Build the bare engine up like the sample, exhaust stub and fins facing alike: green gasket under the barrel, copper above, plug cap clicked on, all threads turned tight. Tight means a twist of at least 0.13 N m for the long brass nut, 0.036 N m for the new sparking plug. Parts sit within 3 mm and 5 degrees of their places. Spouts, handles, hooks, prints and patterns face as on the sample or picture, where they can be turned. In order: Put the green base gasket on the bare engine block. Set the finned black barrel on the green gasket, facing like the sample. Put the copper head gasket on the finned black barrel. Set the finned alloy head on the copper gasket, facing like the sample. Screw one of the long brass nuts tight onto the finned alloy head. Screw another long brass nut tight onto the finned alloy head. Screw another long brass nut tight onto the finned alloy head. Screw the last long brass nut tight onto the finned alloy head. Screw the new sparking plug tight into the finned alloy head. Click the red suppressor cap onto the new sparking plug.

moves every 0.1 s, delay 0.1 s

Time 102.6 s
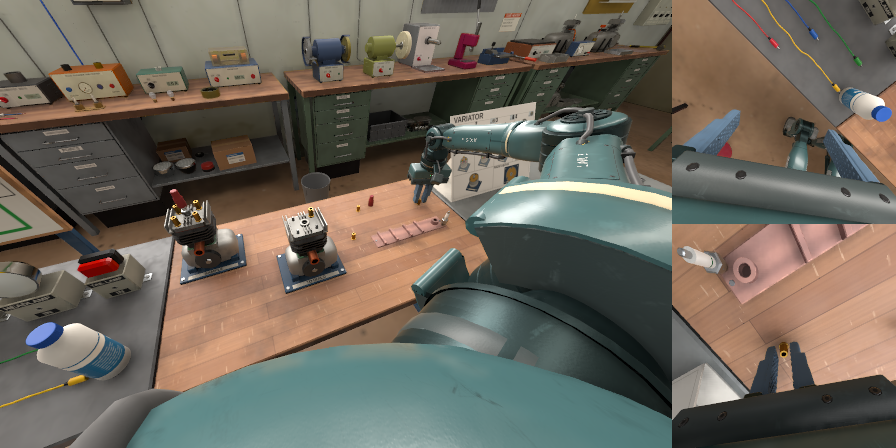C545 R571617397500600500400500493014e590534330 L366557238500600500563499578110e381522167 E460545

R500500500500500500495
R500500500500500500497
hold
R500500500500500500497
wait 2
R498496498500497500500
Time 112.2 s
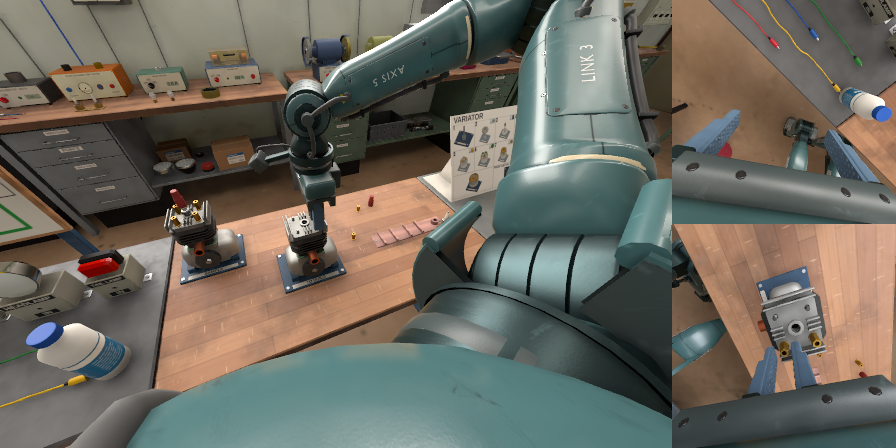C545 R490578334501600499466501594020e560495335 L366557238500600500563499578110e381522167 E460545

R500500500500451500500e508537514
R501500500500445500500
R500500500500443501500
R499500500499444501500
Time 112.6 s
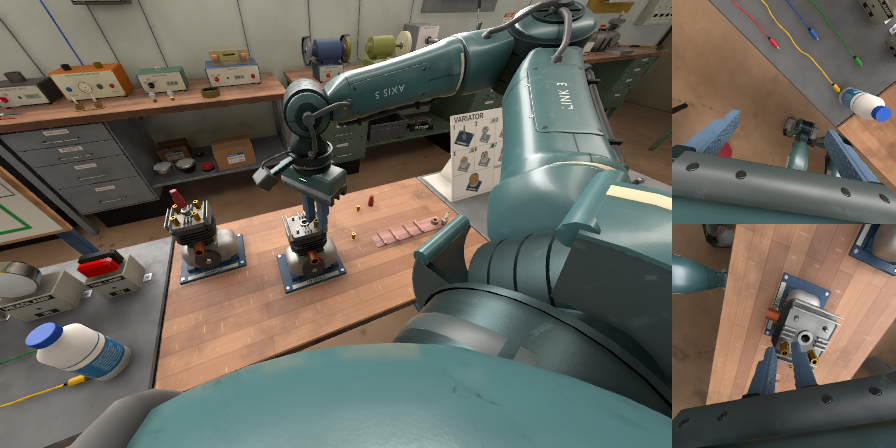C545 R491578334501600499414501551020e563508340 L366557238500600500563499578110e381522167 E460545

R499500500500444500500
R500500500500443500500
R500500500500443500500e500503501
R500500500500444500500
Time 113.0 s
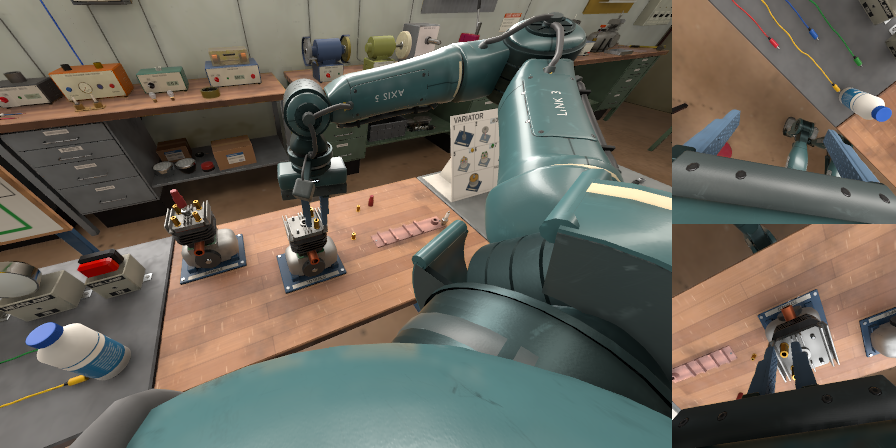C545 R490578334501600499404501472020e563511341 L366557238500600500563499578110e381522167 E460545

R500500500500443500500
R500500500499443500500e501504501
R500500500499444501500
R500500500500444501500
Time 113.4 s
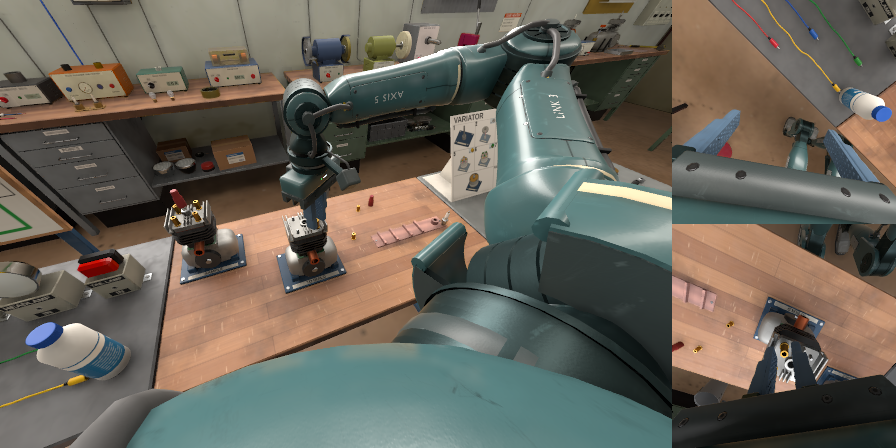C545 R490578334501600499454500411020e563512342 L366557238500600500563499578110e381522167 E460545

R500500500500444500500e500502501
R500500500500444500500
R499500500500444500500
R500500500500444501500e501502500
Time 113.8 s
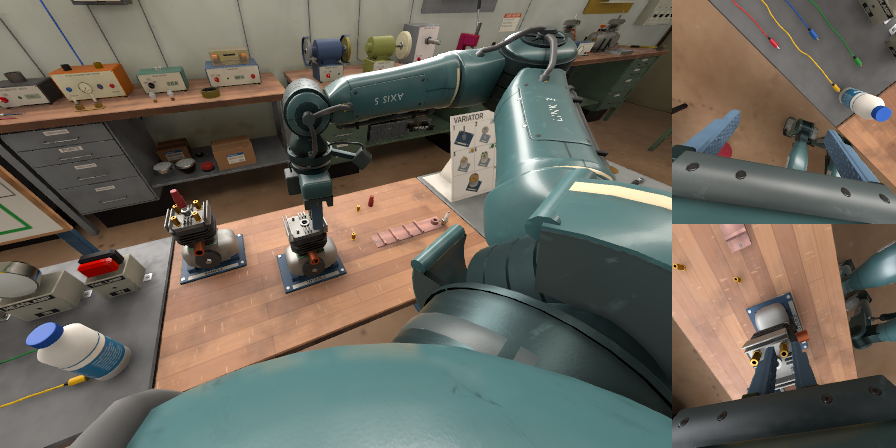C545 R490578334501600499533499405020e564514342 L366557238500600500563499578110e381522167 E460545

R500500500499444500500
R500500500499444500500
R500500500500443500500
R500500500500444501500e501503500
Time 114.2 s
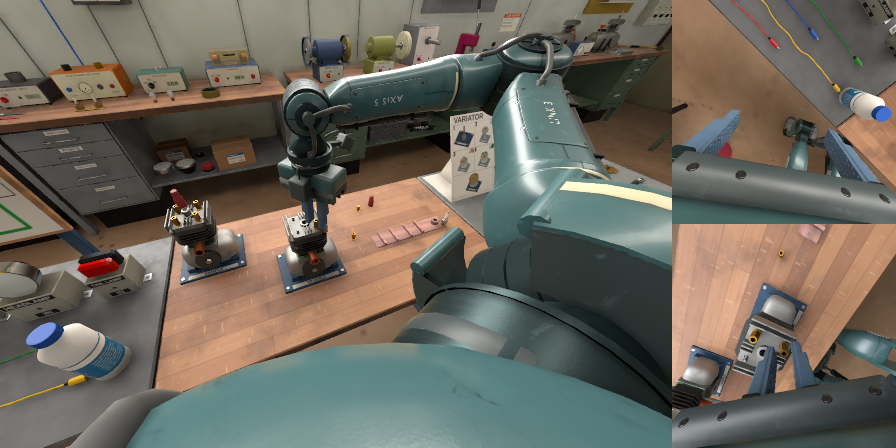C545 R490578334501600499591498458020e564516342 L366557238500600500563499578110e381522167 E460545

R500500500500444501500
R500500500500444500500
R500500500500443500500e499502501
R500500500500443500500
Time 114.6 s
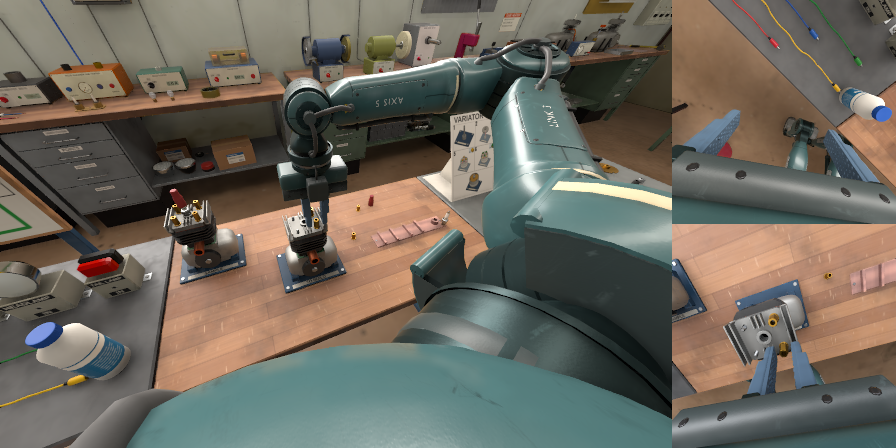C545 R490578334501600499593499537020e564517343 L366556238500600500563499578110e381522167 E460545

R500500500500444500500
R500500500500444500500e500501500
R500500500500445500500
R500500500500455500500
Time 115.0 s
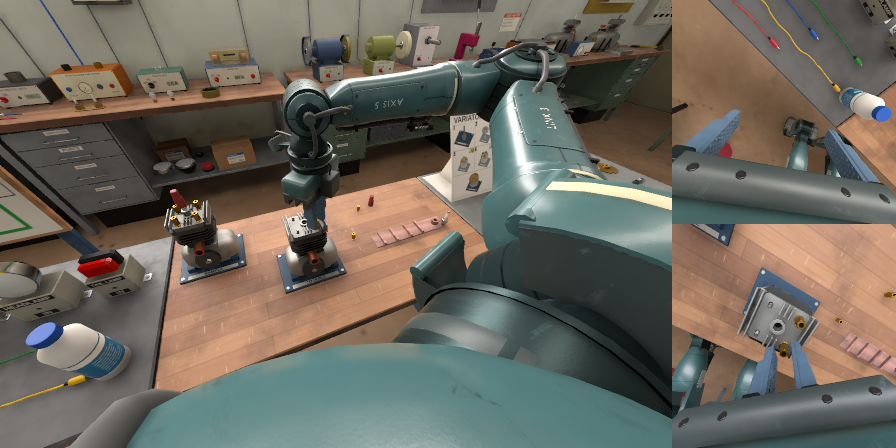C545 R490578334501600499537500593020e564518343 L366557238500600500563499578110e381522167 E460545

R500500500500468500500
R500500500500482500500
hold
hold
